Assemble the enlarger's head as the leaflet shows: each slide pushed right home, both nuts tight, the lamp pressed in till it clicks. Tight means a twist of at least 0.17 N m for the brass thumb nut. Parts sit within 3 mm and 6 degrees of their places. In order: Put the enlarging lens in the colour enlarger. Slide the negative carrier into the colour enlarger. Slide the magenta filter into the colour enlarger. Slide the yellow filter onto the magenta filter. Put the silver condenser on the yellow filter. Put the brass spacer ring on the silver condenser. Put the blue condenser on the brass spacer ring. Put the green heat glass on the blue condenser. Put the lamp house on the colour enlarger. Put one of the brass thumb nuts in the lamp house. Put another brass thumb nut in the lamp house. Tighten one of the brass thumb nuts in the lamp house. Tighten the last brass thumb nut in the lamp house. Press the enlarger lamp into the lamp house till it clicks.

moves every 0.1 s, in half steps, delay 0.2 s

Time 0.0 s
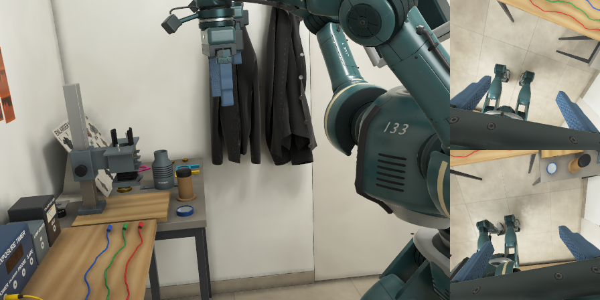C516 R503519527500600501483499599110e566495554 L495530450500600500484500599110e552495405

hold
B501500498
B504499491
B509498482
B513496474
B517495466
B521494458
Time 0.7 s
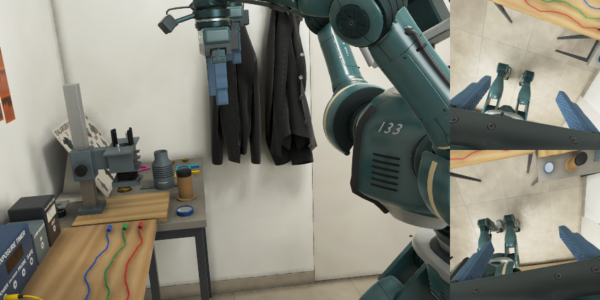C516 R503519532500600501488499599110e567495556 L491530456500600500489500599110e546495408

B525493451
B528492444
B530491438
B532490433
B535489429
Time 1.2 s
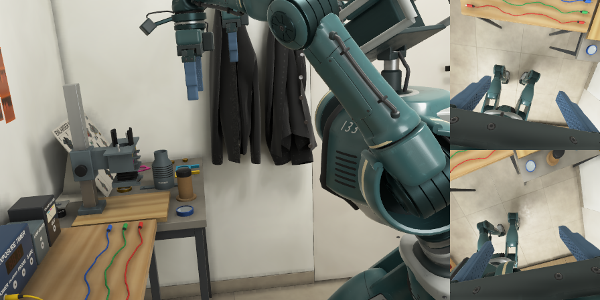C516 R505519552500600501508499600110e573495563 L479530480500600500508500600110e523495422

B537488425
B538488422
B538488421
B539487420
B539487420
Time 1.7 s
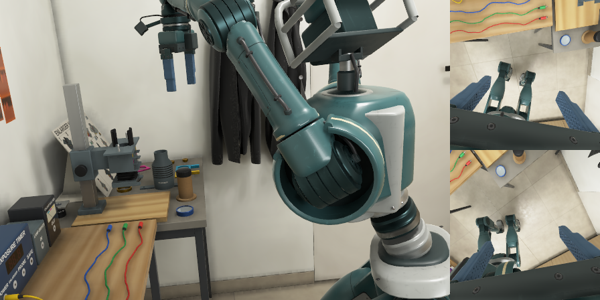C516 R516519579500600500537500593110e584495570 L470530518500600500537500593110e495495450

B538488421
B537488424
B536489427
B534489430
B531490435
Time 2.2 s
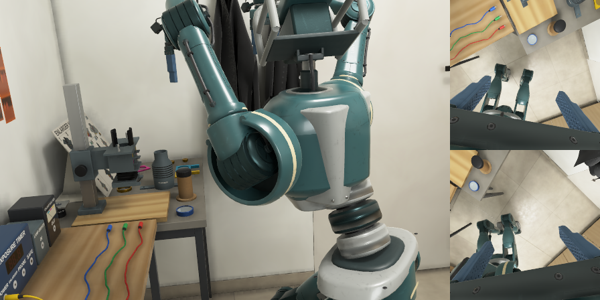C516 R537519605500600500565500576110e597495575 L473530562500600500565500576110e477495486

B529491441
B526493447
B522494454
B519495462
B515496470
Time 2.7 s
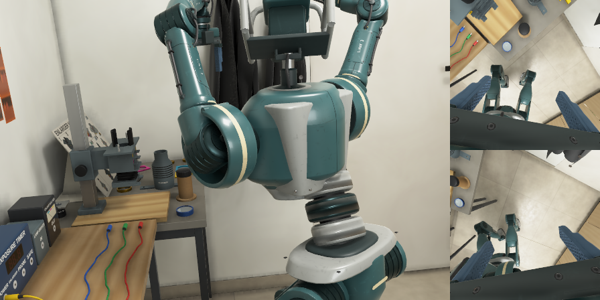C516 R553519617500600500578500562110e608495575 L482530587500600500578500562110e470495515

B511497477
B507498486
hold
hold
hold
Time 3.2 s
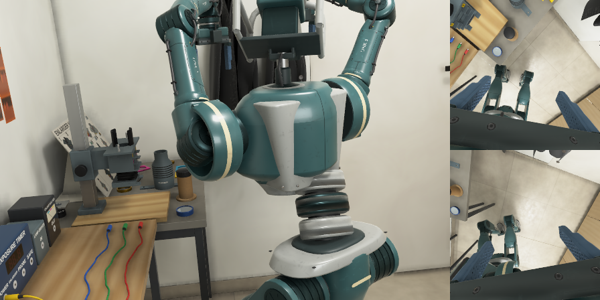C516 R560519621500600500583500556110e611495575 L487530596500600500583500556110e470495526

hold
hold
L496500507500492500500
L493500514500482500500
L488500521500472500500e501518524
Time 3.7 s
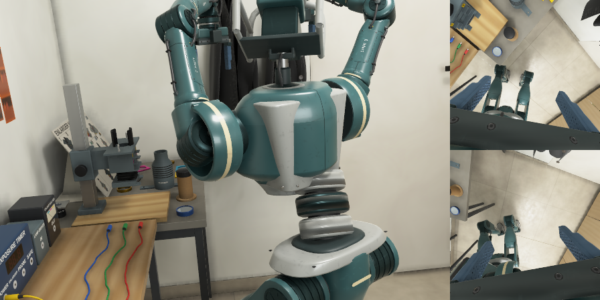C516 R560519620501600500583499556110e611495575 L486530597500600500580500560110e470496526

L486500524500466500500e501522527
L483500522500464500500e505518525
L482498519501462503500
L483498515501462503500
L482500510500464500500e492512512
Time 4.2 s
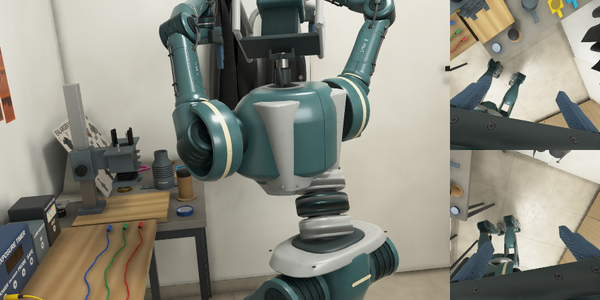C516 R560519620501600500583499556110e611495575 L482530603499600500556500583110e471500532

L482500505500464500500
L480498501502462501493
L482500498502462501500
L482498495500464500491
L481498492499464502500
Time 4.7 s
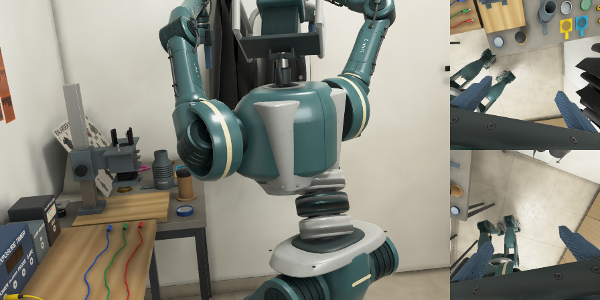C516 R560519620501600500583499556110e611495575 L477530603499600500523500597099e470502533

L481500490499464502496e482494488
L481500485502464501500e476490482
L478500483502462501495e481488478
L480500480499462502500e487486477
L481502478499464502495e488484475
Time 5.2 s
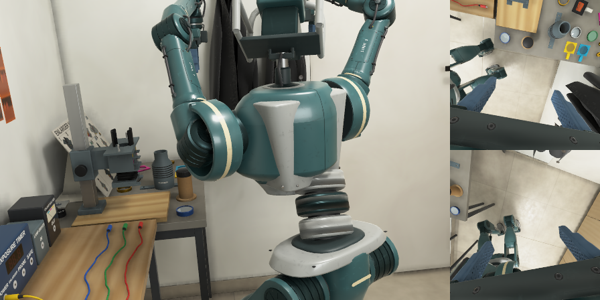C516 R560519620501600500583500556110e611496575 L471530599497600500487500599089e465499529

L479502477500464500500e487484472
L478500476500464500496e482486473
L477500473500464500500e478486471
L478502471499462502495e477488470
L478504471499462502500e475492472
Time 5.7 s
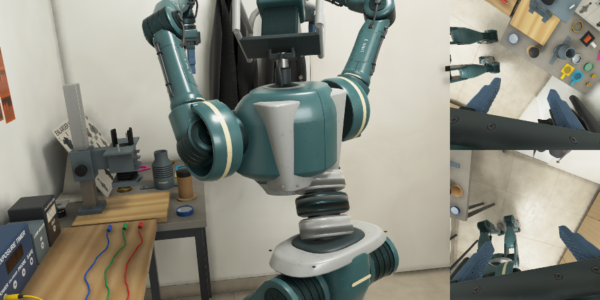C516 R560519620501600500583499556110e611495575 L465530592497600499453500588075e461495522

L478504471501464503496e469496470
L478504468502464501500
L476504467500464500495
L474504466499462502500e475496469
L477506466499462502496e467502471
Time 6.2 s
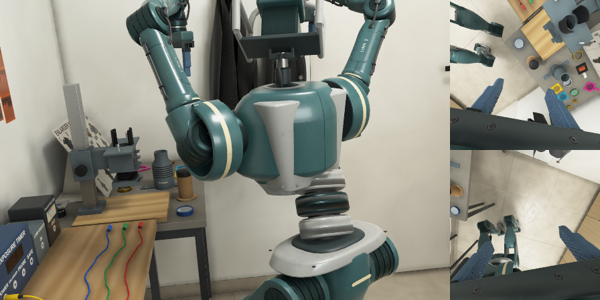C516 R560519620501600500583500556110e611495575 L459532584497600498425499566066e454493513

L477506466500464500500e468504469
L475506465500464500496e466506468
L475506465499462502500e472502467
L475508465499462502495e476502467
L475510465500464500500e474506466
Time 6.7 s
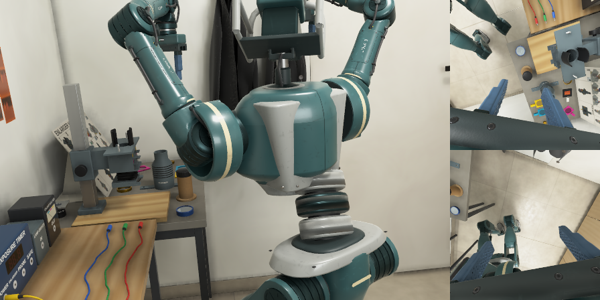C516 R560519620501600500583499556110e611495575 L452533574497600497406498535053e445494504

L473510465500464500496e468512469
L473510465499462502500e473508468
L474512466499462502496e476508467
L474512466500464500500e473512468
L473512465500464500500e470518469
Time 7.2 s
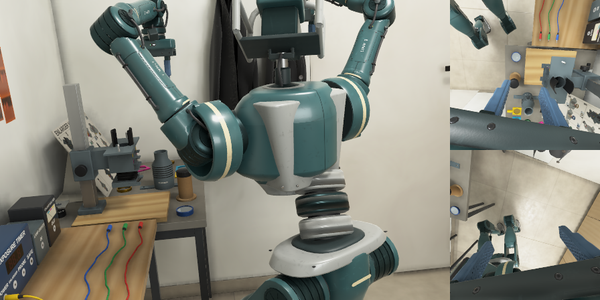C516 R560519620501600500583500556110e611495575 L446536565497600496400497503045e437496495

L472512467500464500500e475516469
L473514468500464500500e474516471
L472514470499462502500e473520472
L470516469499462502497e478520471
L472518470500464500500e475524472
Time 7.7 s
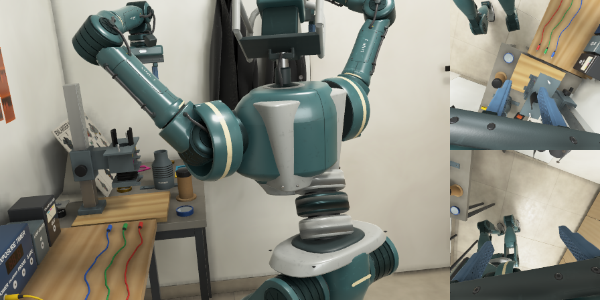C516 R560519620501600500583500556110e611495575 L437540555499600495407497464043e429501486

L474516473500466500500e474524473
L482510483500480500500
L494502494500494500500
hold
hold
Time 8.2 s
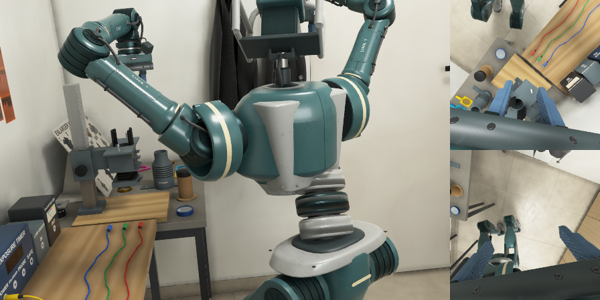C516 R560519620501600500583499556110e611495575 L433543550500600496416497446042e425505480

L488508490500484500500
L474516478500468500500e480524480
L469520475500464500500e476530475
L468522476500462500500e483524475
L469522477502462501500e480528475
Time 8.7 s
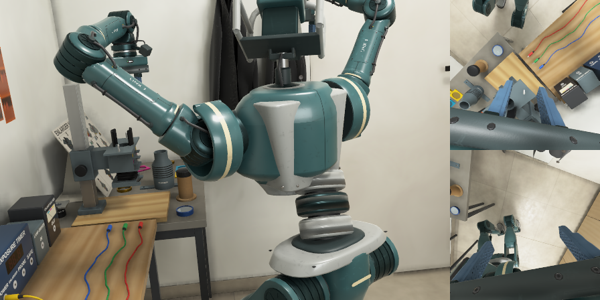C516 R560519620501600500583499556110e611495575 L427547546501600496430497429042e422509477

L470522480502464501500e479530477
L467524481500464500500
L467526481500462500500
L468526483500462500500e483530482
L468526486500464500500e483534486
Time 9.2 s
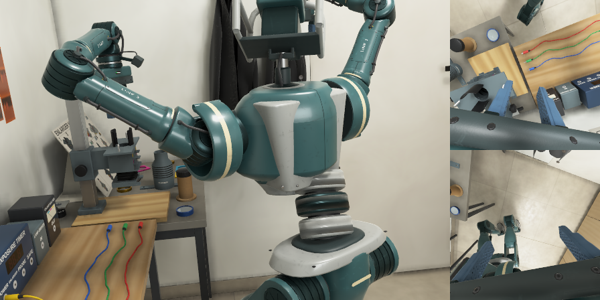C516 R560519620501600500583499556110e611495575 L419553541502600497457498410042e417516470

L467528488502464501500
L467528488502464501500
L466528490502464501500
L464530493500462500500e487528491
L464532496501462498500
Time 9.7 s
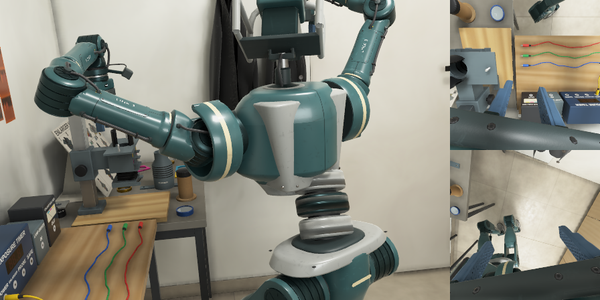C516 R560519620501600500583500556110e611495575 L410560537502600499491499400042e414524465

L465532498503464499500
L465532498502464501500
L464534500502462501500
L463536505502462501500
L462536506503464499500e491524503
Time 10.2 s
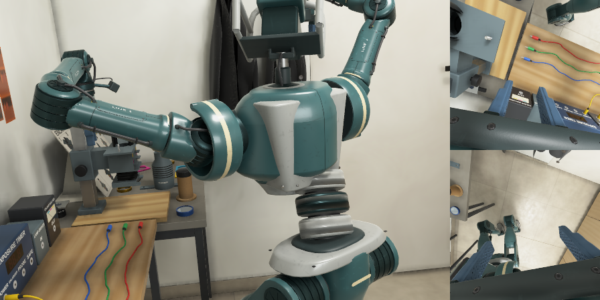C516 R560519620501600500583499556110e611495575 L399571537503600502531501405042e411530464

L464536507503464499500
L462538511502464501500
L461538512502464501500e491520511
L461540515503462499500
L460542517503462499500
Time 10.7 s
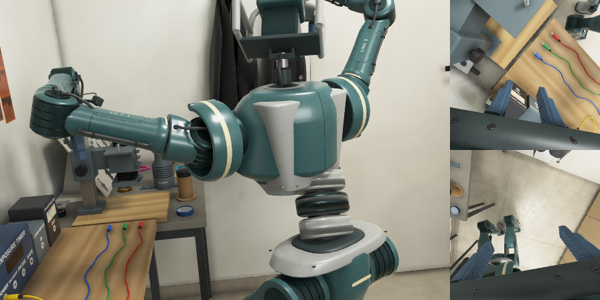C516 R560519620501600500583500556110e611495575 L390580539502600504559502419042e409535466

L462542518502464501500
L464542522502466501500e493514522
L463540523503466502500e491520525
L463540523504466501500
L464540526503468499500
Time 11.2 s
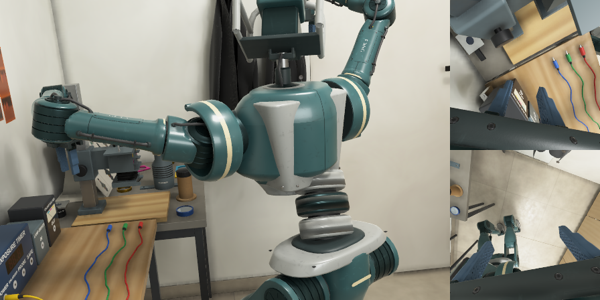C516 R560519620501600500583499556110e611496575 L378593545500600507585504447042e407539472

L464542529502468501500
L464542529502468501500
L464542529503468499500
L466540530504470501500
L469538530503472502500
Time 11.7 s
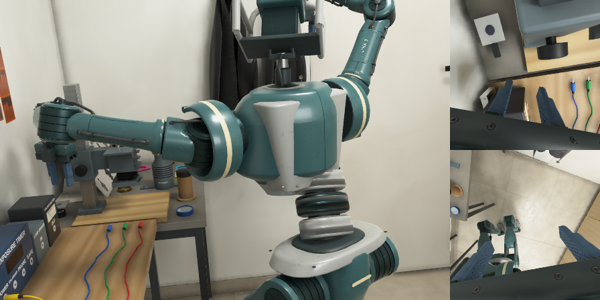C516 R560519620501600500583499556110e611495575 L368605553498600508597504476042e405542482

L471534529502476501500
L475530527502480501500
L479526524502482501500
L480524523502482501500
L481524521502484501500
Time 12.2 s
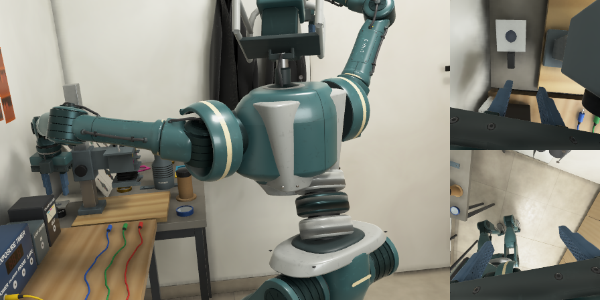C516 R560519620501600500583499556110e611495575 L361613560495599509600505496042e406546494

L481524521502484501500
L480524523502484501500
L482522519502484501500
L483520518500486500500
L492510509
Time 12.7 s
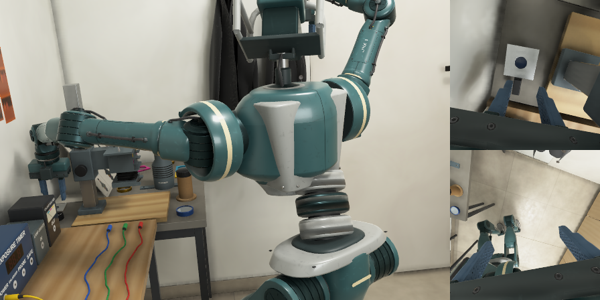C516 R560519621501600500583499556110e611495575 L356620566493599510599505513042e407552504

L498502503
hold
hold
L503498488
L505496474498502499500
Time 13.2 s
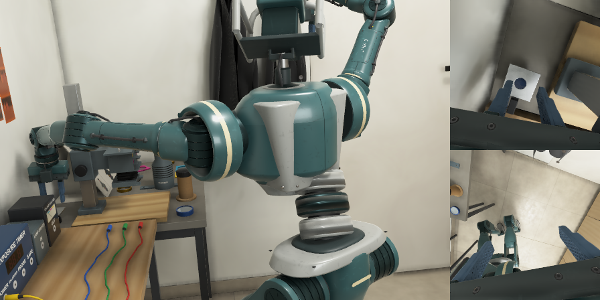C516 R560519620501600500583499556110e611495575 L355620567493599510599505514042e408553507

L505494463497504498500
L507494457497506498500
L509498451498510496500
L507500449499512494500
L497504465502510494500
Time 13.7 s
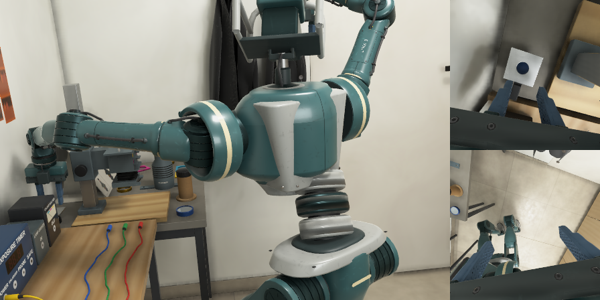C516 R560519620501600500583500556110e611495575 L357619556496600508600503508042e405550495

L490504486505508496500
L493504496504504498500
L498500499
hold
hold
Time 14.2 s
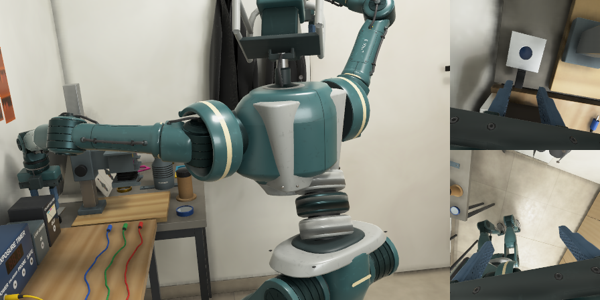C516 R560519620501600500583499556110e611495575 L356620552499599510600500503042e405551491

L501514503500500500510
L502526501501500498516
L502532501501498498500
L502532501
L502530501502500501500e499506504
L500522500
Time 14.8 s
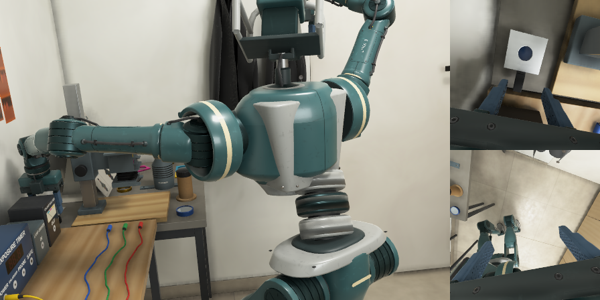C516 R560519620501600500583499556110e611495575 L356626552500599511600500504058e404554492

L500512500
hold
hold
L500500500500500500460
L500500500500500500460
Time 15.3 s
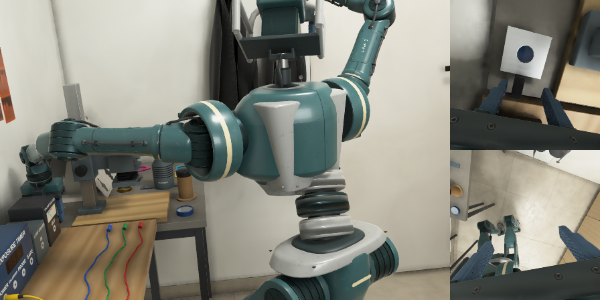C516 R560519620501600500583499556110e611496575 L356630553499599512600500504058e404554492

L500500500500500500460
L500500500500500500463
hold
hold
hold
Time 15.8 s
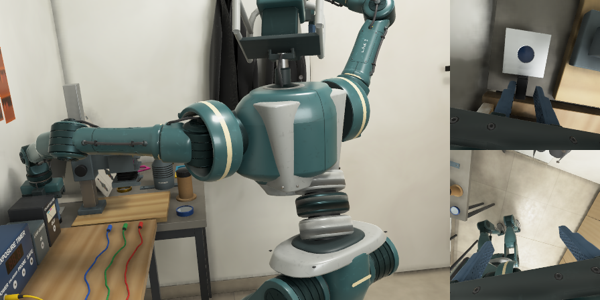C516 R560519620501600500583499556110e611496575 L356630553499599512600500504022e404554492

hold
hold
hold
L501484498
L504470498
L515466495500506500500
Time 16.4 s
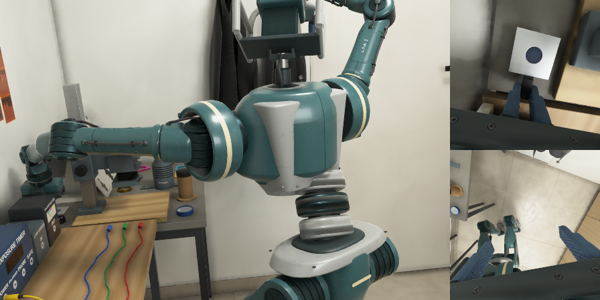C516 R560519620501600500583499556110e611496575 L356628552500599511600500504015e404554492

L529472493500512500500
L537478491503514499500
L541482489503514499500
L542486487501516498500
L544486488501516498500
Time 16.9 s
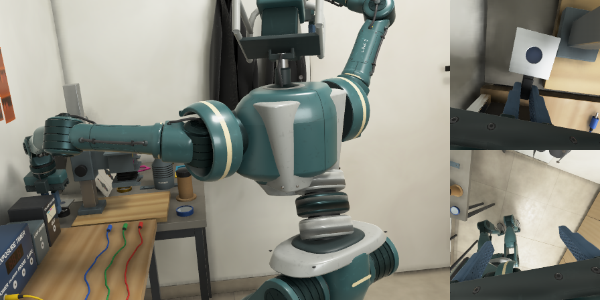C516 R560519620501600500583499556110e611496575 L364621550500599512600500494015e404549483

L547484488503518499500
L549482487503520499500
L558480485501522498500
L567476482501526498500
L574474479503530499500
